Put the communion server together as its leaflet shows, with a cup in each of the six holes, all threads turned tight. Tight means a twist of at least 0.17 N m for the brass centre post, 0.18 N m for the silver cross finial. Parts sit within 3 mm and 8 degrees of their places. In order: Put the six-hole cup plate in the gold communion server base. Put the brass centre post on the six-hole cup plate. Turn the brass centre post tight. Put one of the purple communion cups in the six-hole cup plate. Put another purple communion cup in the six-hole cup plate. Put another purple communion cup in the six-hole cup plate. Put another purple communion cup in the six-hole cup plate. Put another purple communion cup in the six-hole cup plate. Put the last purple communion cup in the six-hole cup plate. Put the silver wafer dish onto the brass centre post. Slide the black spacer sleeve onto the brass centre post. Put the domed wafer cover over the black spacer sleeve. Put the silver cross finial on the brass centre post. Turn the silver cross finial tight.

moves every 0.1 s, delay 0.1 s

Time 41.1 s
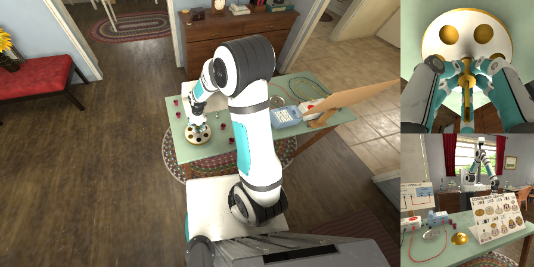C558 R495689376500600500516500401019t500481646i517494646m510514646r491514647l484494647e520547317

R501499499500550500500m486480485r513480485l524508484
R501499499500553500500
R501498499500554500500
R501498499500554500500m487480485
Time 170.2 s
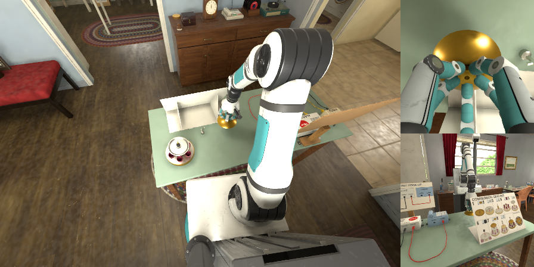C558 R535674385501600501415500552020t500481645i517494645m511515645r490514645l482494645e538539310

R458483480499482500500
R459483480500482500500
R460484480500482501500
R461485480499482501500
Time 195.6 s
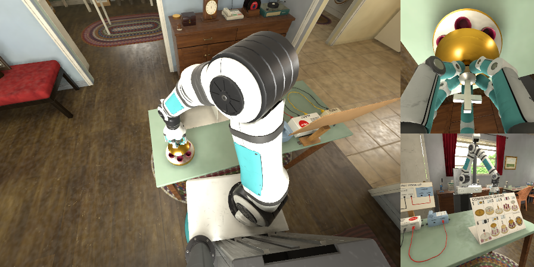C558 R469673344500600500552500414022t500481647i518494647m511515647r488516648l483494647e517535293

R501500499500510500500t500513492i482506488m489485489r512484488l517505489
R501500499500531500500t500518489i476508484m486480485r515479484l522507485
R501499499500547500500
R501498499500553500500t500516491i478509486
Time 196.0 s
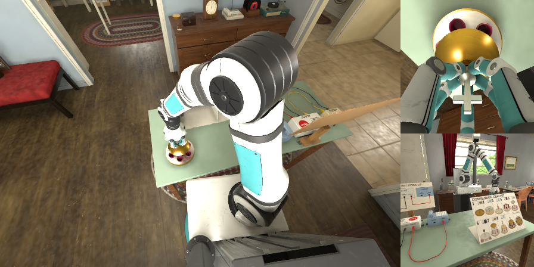C558 R469673344500600500515500401018t500483646i516493646m511513646r490515646l484496645e517535293

R501498499500554500500m486483487l521505487
R501498499500554500500i479510486
R501498499500553500500
R501498499500553500500
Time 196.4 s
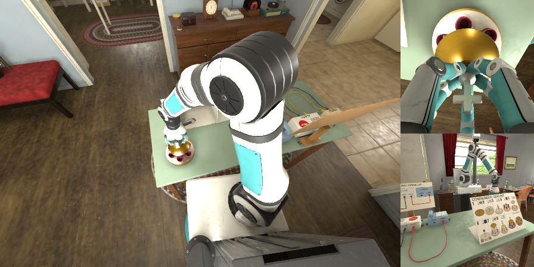C558 R469673344500600500440500420018t500483646i516494646m510513646r490515646l484495646e517535293

R501498499500554500500
R501498499500554500500
R501498499500554500500
R501498499500554500500i479511486r513479485l521504487
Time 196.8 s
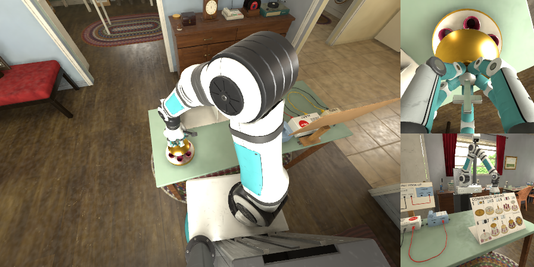C558 R469673344500600500403500477018t500483646i516494646m510513646r490515646l484495646e517535293

R501498499500554500500
R501498500500553500500
R501498500500553500500
R501498500500554500500
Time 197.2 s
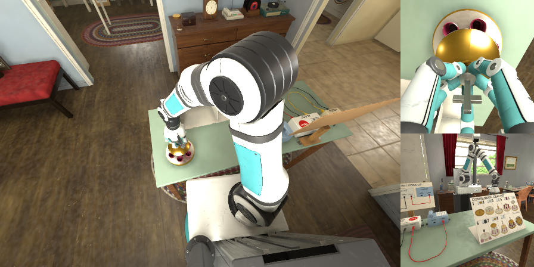C558 R469673344500600500421500562018t500483646i516494646m510514646r490514646l484495646e517535293

R501498499500554500500
R501498499500554500500
R501498500500554500500
R501498500500554500500
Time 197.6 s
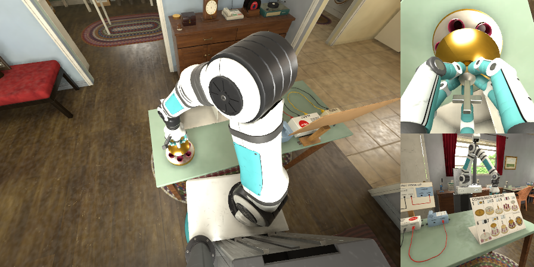C558 R469673344500600500490501599018t500483646i516494646m510514646r490514646l484495646e516536294

R501498499501553500500
R501498499501553500500
R501498499500554501500
R501498500500554501500
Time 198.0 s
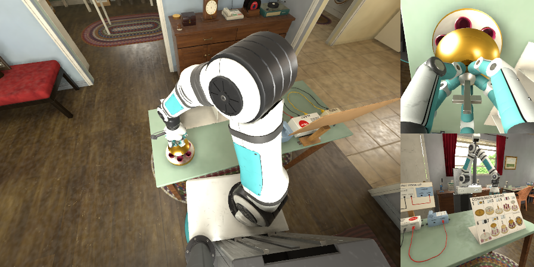C558 R469673344500600500564500577018t500483646i516494646m510514646r490514646l484495646e517535293

R501498500500554500500t500516490i479511485m488482487r513479485
R501498499500553500500
R501498499500553500500
R501498499500554500500t500512494i485508491m491487492r509485490l515503492
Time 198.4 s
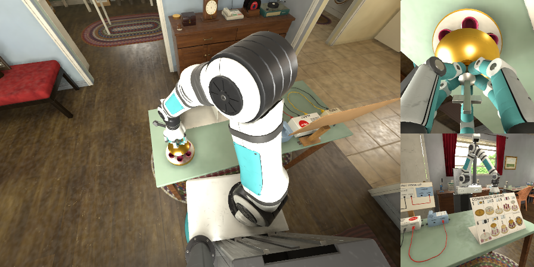C558 R469673344500600500600500509018t500483646i516494646m510513646r489514646l484495646e516535294

R501498499500554500500t500503499i495503498m497496498r503495498l505501498
R501498499500550500500t500499500i501500500m500501500r500501500l499500500
R501499499500532500500
Rt500499499m500500499r499500499
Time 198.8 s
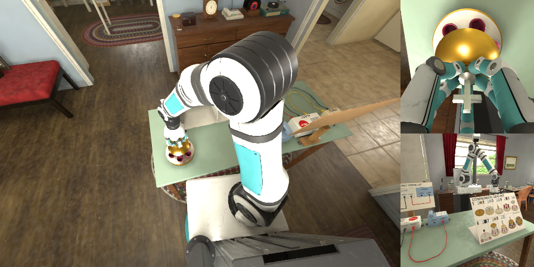C558 R469673344500600499583500445022t500481647i517493647m511515647r489516647l482495646e516535294

Ri501500499m500500499r499500499l500499499
Rt500497499i503500499m501502499r498502499l497498499
Rt500494501i507499500m503505500r496505500l494497500
Rt500495501i507499500m504506500l494497501
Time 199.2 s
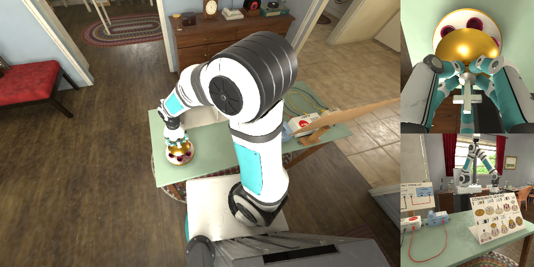C558 R469673344500600499583500444027t500478646i520493646m512517646r487518646l480494645e516536294

R501499499501497500500i505499501m503504501l496499501
R501499500501478500500t500498500i502500500r499501500
R501499499500458500500t500499500
R501499499500449500500
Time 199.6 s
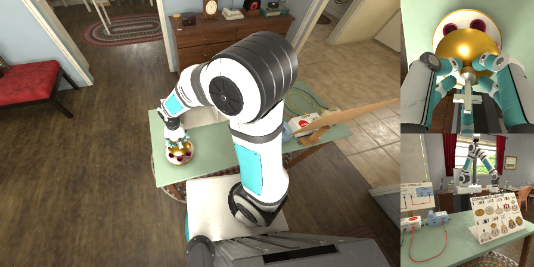C558 R469673344500600500596500472035t500475647i524492646m515521647r485521647l476493646e516535293

R501499499500447500500
R501499500500446500500
R501499500500446500500
R502499499500447500500
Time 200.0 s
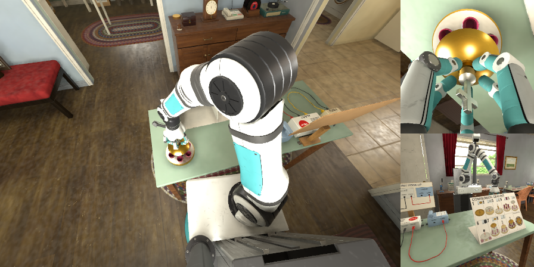C558 R469673344500600500587500549035t500475647i524493646m515521647r485521647l476493646e516535293

R502499499500447500500
R501499499500446500500
R500499500500446500500
R501499500500447500500
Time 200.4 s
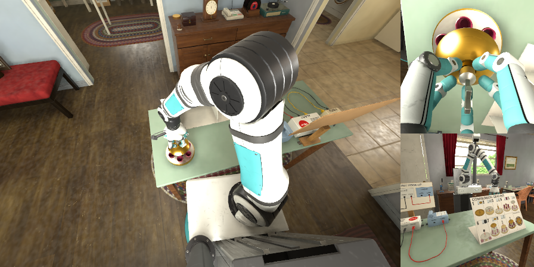C558 R469673344500600500526500597035t500475647i524493646m515521647r485521647l476493646e516535293

R501499499500447500500
R501499499500446500500
R501499499500446500500
R501499500500447500500
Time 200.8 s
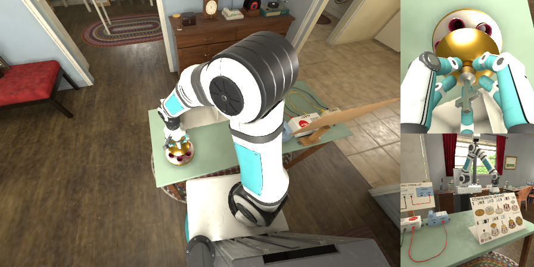C558 R469673344500600500449500586035t500475647i524493646m515521647r485521647l476493646e517535293

R501499499500447500500
R501499499500446500500
R501499499500446500500
R501499500500447500500
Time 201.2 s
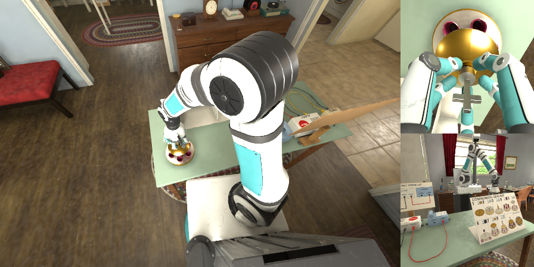C558 R469673344500600500403500524035t500475647i524493646m515521647r485521647l476493646e517535293

R501499500500447500500
R501499499500446500500
R501499499501446500500
R501499499501447500500
